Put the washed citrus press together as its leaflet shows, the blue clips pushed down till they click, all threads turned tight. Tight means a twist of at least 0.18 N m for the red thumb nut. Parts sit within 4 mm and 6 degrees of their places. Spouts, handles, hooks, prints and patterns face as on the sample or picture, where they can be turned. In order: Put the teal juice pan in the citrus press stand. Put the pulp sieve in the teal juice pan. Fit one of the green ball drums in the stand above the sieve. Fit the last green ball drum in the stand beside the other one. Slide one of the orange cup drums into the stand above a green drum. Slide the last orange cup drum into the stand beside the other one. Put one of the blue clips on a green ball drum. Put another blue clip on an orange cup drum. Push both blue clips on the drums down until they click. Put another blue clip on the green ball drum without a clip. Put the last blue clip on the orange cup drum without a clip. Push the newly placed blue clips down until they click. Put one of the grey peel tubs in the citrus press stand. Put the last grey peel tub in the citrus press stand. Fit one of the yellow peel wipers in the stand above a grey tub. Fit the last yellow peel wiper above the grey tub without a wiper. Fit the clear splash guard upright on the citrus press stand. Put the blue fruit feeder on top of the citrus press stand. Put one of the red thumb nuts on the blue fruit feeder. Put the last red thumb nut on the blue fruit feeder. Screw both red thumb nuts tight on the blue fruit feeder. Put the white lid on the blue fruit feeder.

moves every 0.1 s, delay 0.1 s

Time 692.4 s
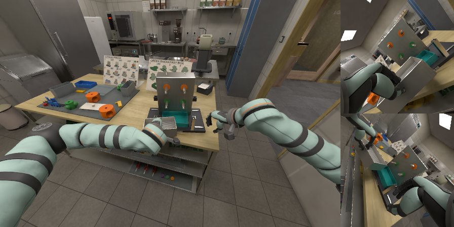C538 R547586335497599515458485589024t513521605i518557605m504558605e616574272 L491597341499594534509534406000t514469604i518458605m504457604e415562302

L539508516499497498500
L526508528
R498498499500500500500 L511508540500500499500e517496503
L502508545e511493502
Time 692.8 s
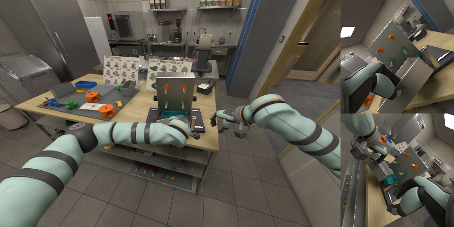C538 R550585334497599513454487588024t513521605i518557605m504558605e619571269 L506602350499595532513531406000t514469604i517457605m504458604e434566305

L499505546e511495502
L498503540e511496501
L498501530t500488496i500508497
L498498519
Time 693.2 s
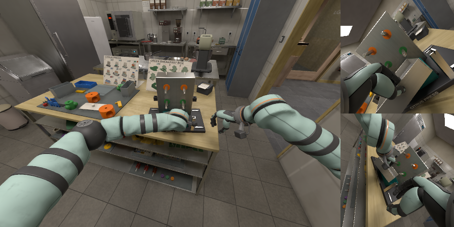C538 R550585334497599513454487588024t513521605i518557605m504558605e619571269 L507606369499595531513531406000t515469604i517456605m504459604e440564306

R499499498 L497498508
hold
hold
hold
